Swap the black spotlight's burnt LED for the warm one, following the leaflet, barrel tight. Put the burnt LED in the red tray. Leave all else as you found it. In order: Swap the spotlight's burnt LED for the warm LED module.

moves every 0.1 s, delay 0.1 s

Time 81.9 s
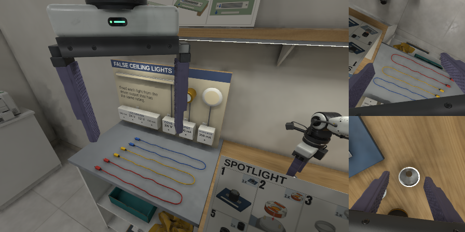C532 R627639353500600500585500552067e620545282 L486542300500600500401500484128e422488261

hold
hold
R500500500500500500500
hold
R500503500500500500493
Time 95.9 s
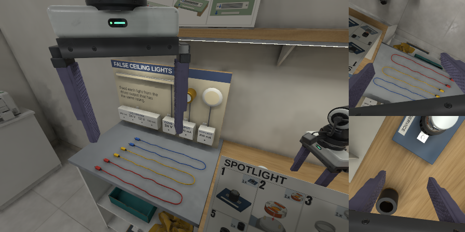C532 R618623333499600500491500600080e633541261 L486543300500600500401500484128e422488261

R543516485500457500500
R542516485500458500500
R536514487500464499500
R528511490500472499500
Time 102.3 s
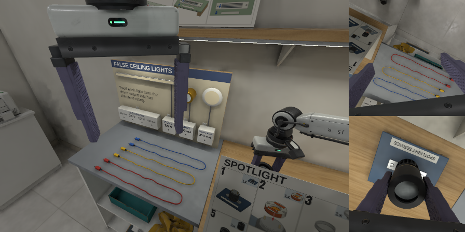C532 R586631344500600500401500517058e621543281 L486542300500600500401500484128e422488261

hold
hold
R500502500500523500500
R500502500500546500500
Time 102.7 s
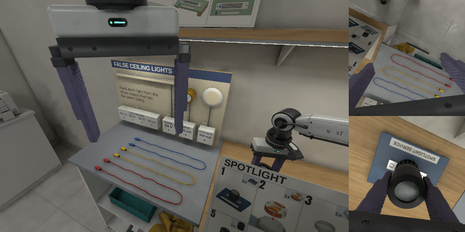C532 R586631344500600500401500516058e621544281 L486542300500600500401500484128e422488261

R500502500500554500500e500499501
R501502500500555500500
R501502500500555500500
R501502500500555500500
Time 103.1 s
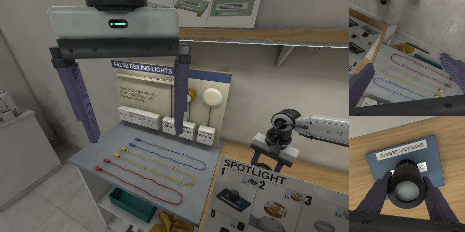C532 R586632345500600500439500579058e621544281 L486543300500600500401500484128e422488262

R501502500500555500500e499498501 Le500501500
R501502500500555500500
R501502500500555500500
R501502500500555500500
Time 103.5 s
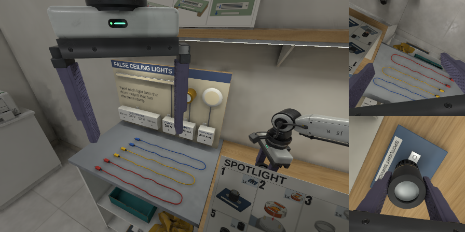C532 R586632345500600500517500599058e621543281 L485543300500600500401500484128e422488262

R501502500500555500500
R501502499500555500500e499498501 Le500500500
R501502499500555500500
R500502499500555500500
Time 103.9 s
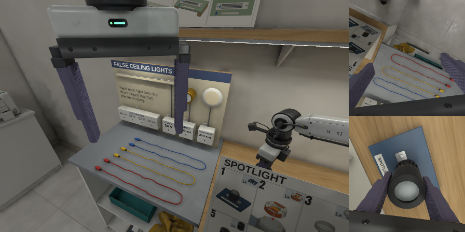C532 R586632345500600500584500554058e621543281 L486543300500600500401500484128e422488262

R500502499500555500500
R500502499500555500500
R500502499500554500500e499499500
R500502499500554500500
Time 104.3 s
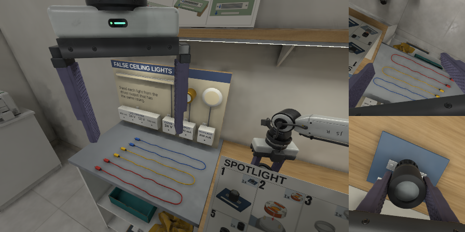C532 R586632345500600500597500475058e621543281 L486543300500600500401500484128e422488262

R500502499500555500500
R500502499500555500500
R500502499500555500500e499498501 Le500501500
R500502500500552500500
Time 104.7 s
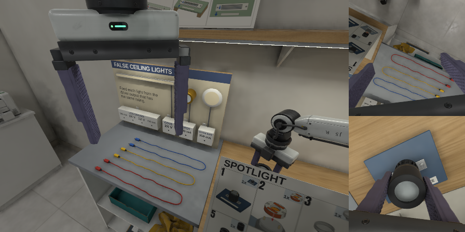C532 R586632345500600500547500412058e621544281 L486543300500600500401500484128e422488262

R500502500500541500500
R500502500500528500510
R500502500500514500500
hold
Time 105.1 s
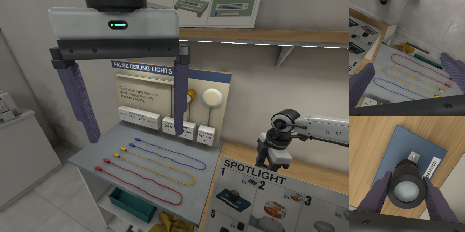C532 R586632345500600500487500401058e620543282 L485543300500600500401500484128e422488262

hold
R500502500500500500500
hold
hold
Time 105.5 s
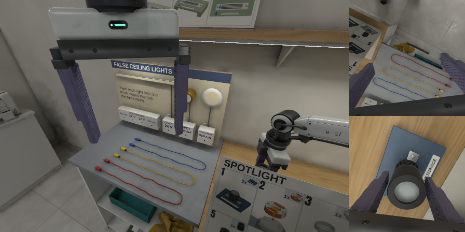C532 R586633344500600500483500401068e620543282 L486543300500600500401500484128e422488262

hold
R500500500500477500500
R500500500500454500500
R500500500500446500500e500498500 Le500501500
R500500500500446500500
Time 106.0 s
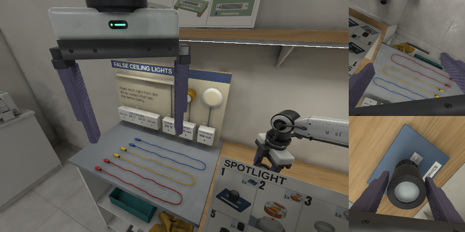C532 R586633344500600500517500402068e620544282 L486543300500600500401500484128e422488262

R500500500500446500500
R500500500500446500500
R500500500500446500500
R500500500500446500500
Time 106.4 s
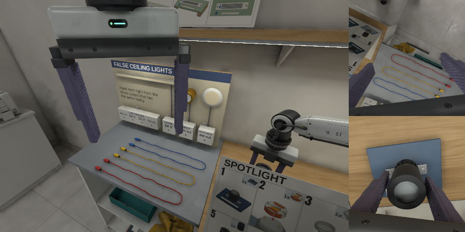C532 R586633344500600500584500446068e620543281 L486543300500600500401500484128e422488262

R500500500500446500500e499498501 Le500500499
R500500500499445500500
R499500500500445500500
R500500500500446500500
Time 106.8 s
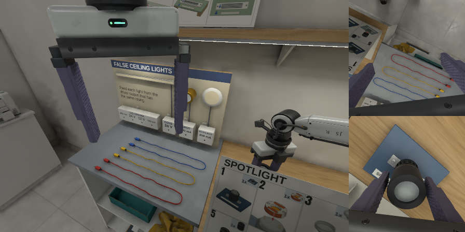C532 R586632345500600500597500525068e620543282 L486542300500600500401500484128e422488261

R501500500500446500500
R500500500500446500500e500499501
R500501500499446500500
R499500500499446500500
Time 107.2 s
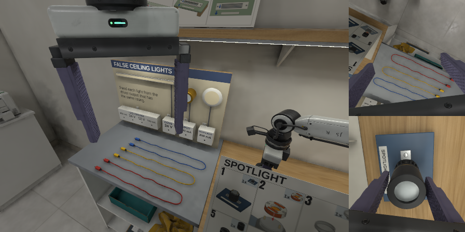C532 R586633344500600500547500588068e621544281 L486543300500600500401500484128e422488261

R500500500500446500500
R501500500500446500500
R500500500500445500500e500499501
R500500500500445500500
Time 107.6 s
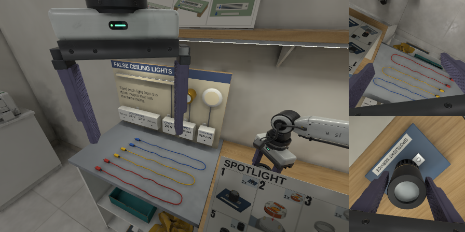C532 R586633344500600500468500595068e621545281 L486543300500600500401500484128e422488262

R500500500500446500500
R500500500499448500500
R500500500500459500500
R500500500500473500500
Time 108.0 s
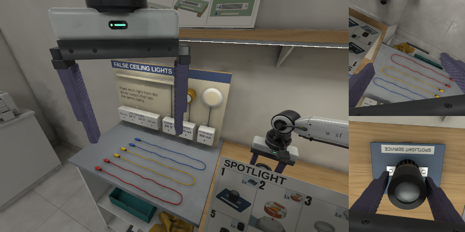C532 R586633345500600500409500541068e621545281 L485543300500600500401500484128e422488262

R500500500500487500500
R500500500500496500500
hold
R500500500500500500480
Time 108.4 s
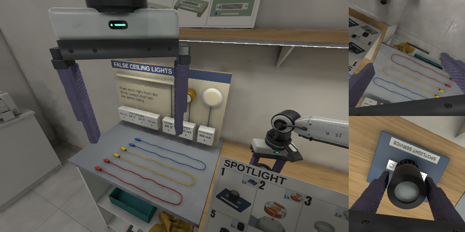C532 R586633345500600500401500516068e621545281 L486543300500600500401500484128e422488262

hold
hold
hold
hold
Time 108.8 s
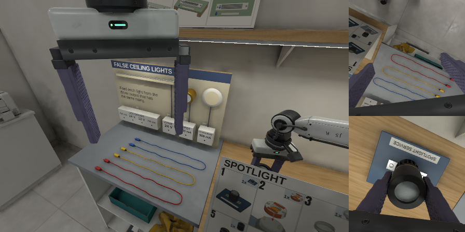C532 R586633345500600500401500516058e621545281 L486543300500600500401500484128e422488262

hold
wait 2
R500500500500523500500e499497502
R500500500500546500500
R500500500500554500500
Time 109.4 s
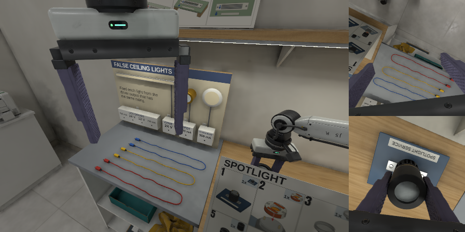C532 R586633345500600500405500530058e621544281 L486543300500600500401500484128e422488262

R500500500500554500500
R500500500500554500500e500498502
R500500500500554500500
R500500500500555500500
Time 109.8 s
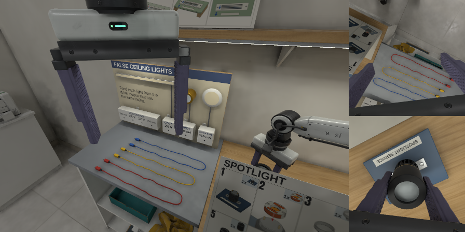C532 R586633345500600500457500590058e621544281 L485543300500600500401500483128e422488262

R500500500500555500500
R500500500500554500500
R500500500500554500500e500498502
R500500500500554500500
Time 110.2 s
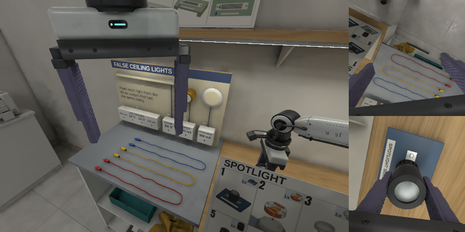C532 R586633344500600500537500593058e621544281 L486543300500600500401500484128e422488262

R500500500500554500500
R500500500500555500500
R500500500500555500500e500498501
R500500500500554500500
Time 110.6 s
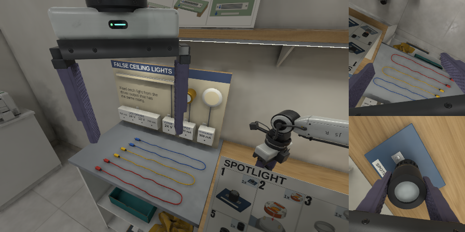C532 R586633344500600500593500536058e620544281 L486543300500600500401500484128e422488262

R500500500500554500500
R500500500500554500500
R500500500500554500500e499497501 Le500501500
R500500500500555500500
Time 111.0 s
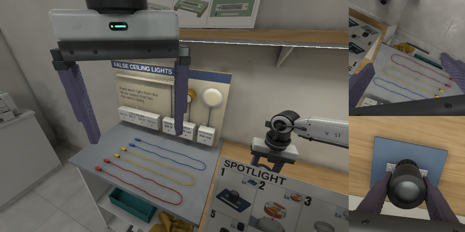C532 R586633344500600500590500456058e620544281 L486543300500600500401500484128e422488262

R500500500500555500500
R500500500500554500500
R500500500500552500500
R500500500500541500500
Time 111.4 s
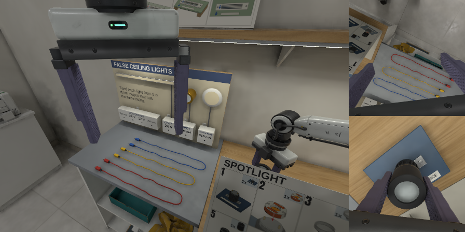C532 R586633344500600500528500404058e620543282 L485543300500600500401500484128e422488262

R500500500500527500510
R500500500500514500500e498496501
hold
hold
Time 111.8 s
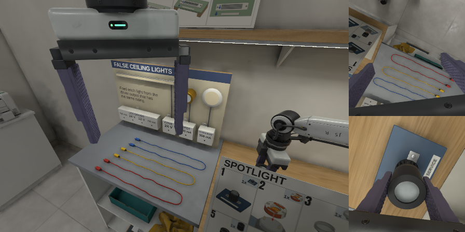C532 R586633344500600500483500401058e620543282 L486543300500600500401500484128e422488262

hold
hold
R500500500500477500500
R500500500500454500500
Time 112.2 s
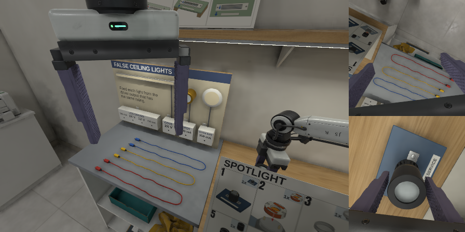C532 R586633345500600500488500401068e620543282 L486543300500600500401500484128e422488262

R501500500500446500500
R501500500500446500500
R500500500500446500500
R500500500500446500500
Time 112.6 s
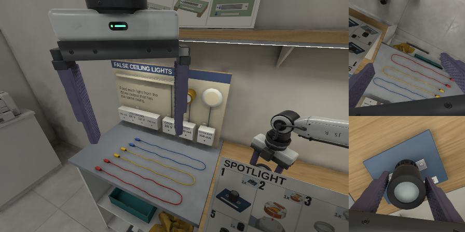C532 R586633344500600500563500423068e620544282 L486543300500600500401500484128e422488262

R500500500500446500500e500498500 Le500501500
R500500500500445500500
R499500501500445500500
R500500500500446500500
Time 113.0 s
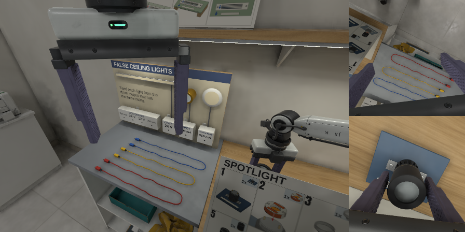C532 R586633345500600500600500495068e620543282 L485543300500600500401500484128e422488262

R500500500500446501500
R500500500500446500500e501499500
R500500500500446500500
R499500500500446500500
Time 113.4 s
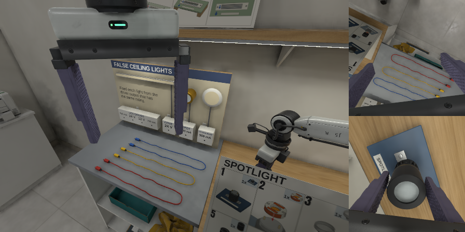C532 R586633345500600500572500569068e620544282 L486543300500600500401500484128e422488262

R500501500500446500500
R501500500500446500500e500499501
R501499500499446500500
R500500500500445500500
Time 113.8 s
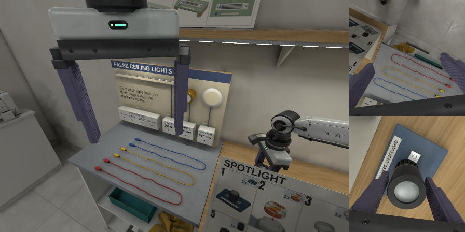C532 R586633345500600500498500600068e621544281 L486543300500600500401500484128e422488262

R499501500500445500500
R500500500500446500500
R500500500500446500500e500498502
R500500499500448500500
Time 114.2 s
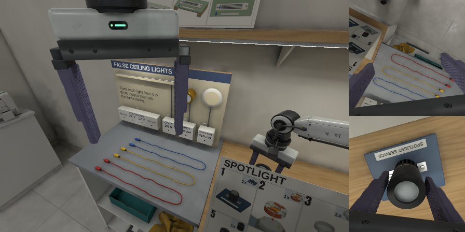C532 R586633345500600500425500566068e621545281 L486543300500600500401500484128e422488262

R499499500500459500500
R500500500500473499500
R500501500500486500500
R500500500
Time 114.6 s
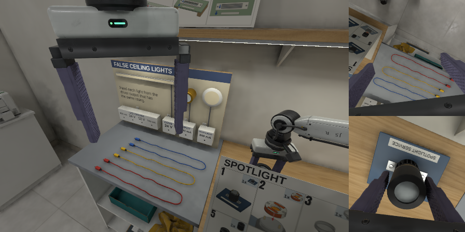C532 R586633345500600500402500518068e621544281 L486543300500600500401500484128e422488262

hold
R500500500500501500480
R500500500
hold
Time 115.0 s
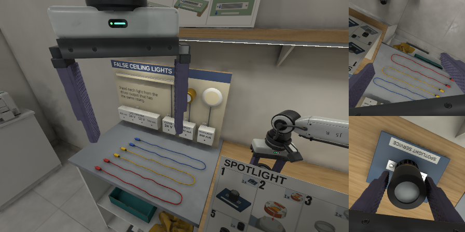C532 R586633345500600500401500517068e621544281 L486543300500600500401500484128e422488262

hold
hold
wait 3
R500500500500523500500
R500500500500546500500
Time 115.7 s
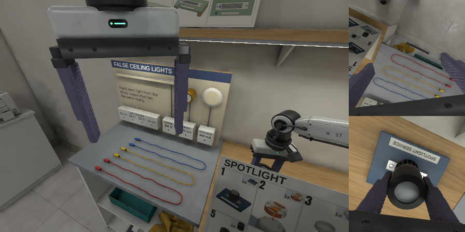C532 R586633344500600500401500517058e621544281 L486543300500600500401500484128e422488262

R500500500500553500500e499498502
R500500500500554500500
R500500500500554500500
R500500500500554500500
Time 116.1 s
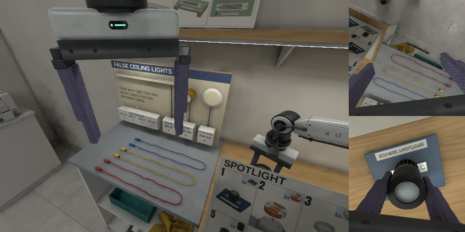C532 R586633345500600500440500580058e621544281 L486543300500600500401500484128e422488262

R500500500500554500500e499498501 Le500501500
R500500500500554500500
R500500500500555500500
R500500500500555500500
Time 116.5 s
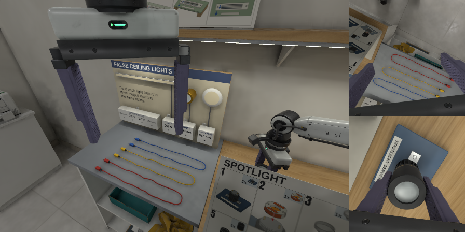C532 R586633345500600500517500599058e620544281 L485543300500600500401500484128e422488262

R500500500500554500500
R500500500500554500500e500498502
R500500500500554500500
R500500500500554500500
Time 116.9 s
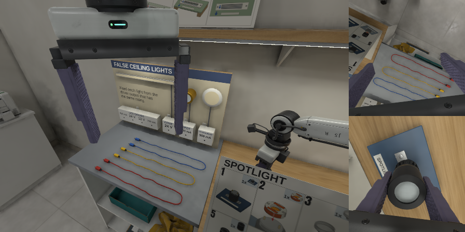C532 R586633345500600500584500554058e620544282 L486543300500600500401500484128e422488262

R500500500500555500500
R500500500500555500500e500498501
R500500500500554500500
R500500500500554500500
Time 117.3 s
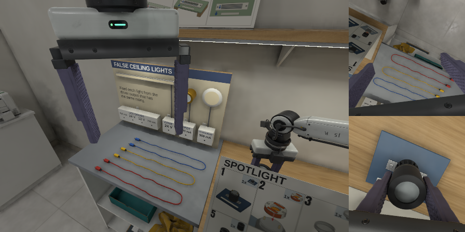C532 R586634344500600500597500475058e620544282 L486543300500600500401500484128e422488262

R500500500500554500500
R500500500500554500500e500497500 Le500501500
R500500500500555500500
R500500500500552500500
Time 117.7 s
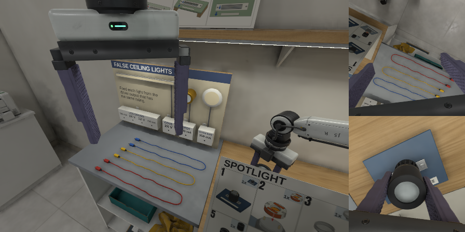C532 R586634344500600500547500412058e620543282 L486543300500600500401500484128e422488262

R500500500500541500500
R500500500500527500510
R500500500500514500500
hold
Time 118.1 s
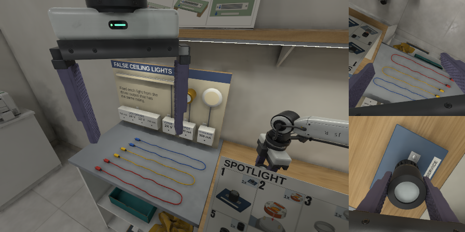C532 R586634344500600500487500401058e620543282 L486543300500600500401500484128e422488262

hold
hold
hold
R500500500500477500500
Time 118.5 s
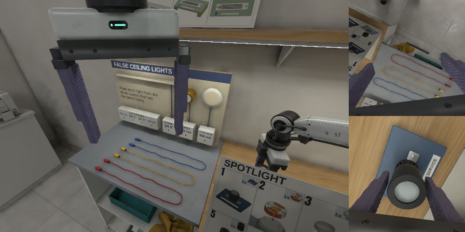C532 R586634344500600500483500401068e620544282 L486543300500600500401500484128e422488262

R500500500500454500500
R500500500500446500500e500498501
R500500500500446500500
R500500501500446500500
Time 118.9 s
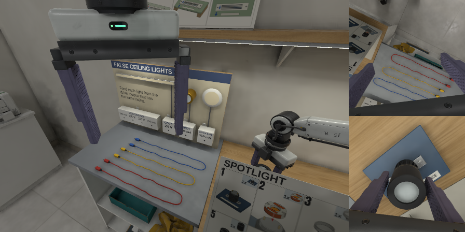C532 R586634344500600500546500411068e620544282 L486543300500600500401500484128e422489262

R500501500500446500500
R500500500500446500500
R500499500500445500500
R500500500500445500500e501498500
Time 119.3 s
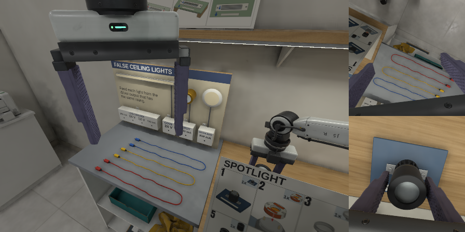C532 R586634345500600500596499474068e620545282 L486543300500600500401500484128e422489262

R500500500500446501500
R500500500500446501500
R501500500500446500500
R500500500500446500500
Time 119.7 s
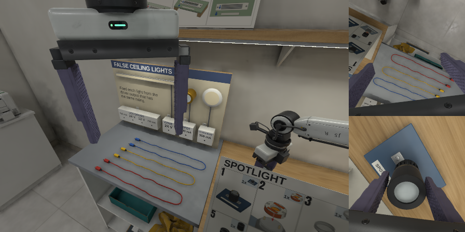C532 R586634345500600500585500553068e620544282 L485543300500600500401500484128e422488262

R499500500500446500500e500498501
R500500500500446500500
R500500500500446500500
R500500500500446500500
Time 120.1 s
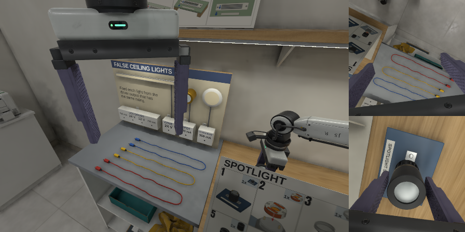C532 R586634345500600500518500598068e620544282 L486543300500600500401500484128e422488262

R500500500500445500500
R500500500500445500500e500499501
R500500500499446500500
R500500500500446500500
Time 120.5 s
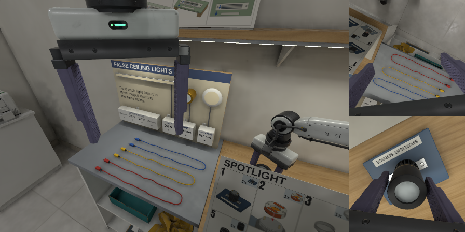C532 R586634345500600500440500580068e621544281 L485543300500600500401500484128e422488262

R500500500500448500500
R500500500500459500500
R500500500500473500500
R501500500500487499500
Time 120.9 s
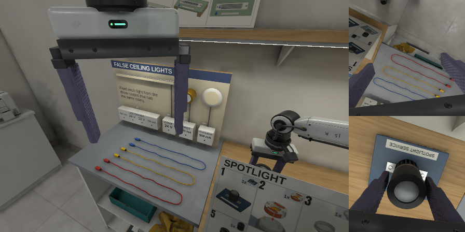C532 R586633345500600500403500524068e621545281 L486543300500600500401500484128e422488262

R500500500500496499500
hold
R500500500500500500480
hold
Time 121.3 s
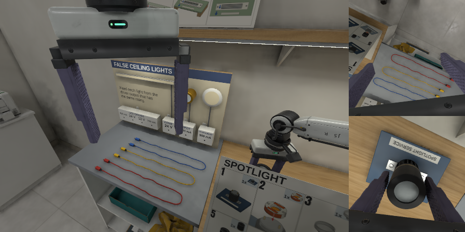C532 R586633345500600500401500517068e620545281 L486543300500600500401500484128e422488262

hold
hold
hold
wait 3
R500500500500523500500e500497501
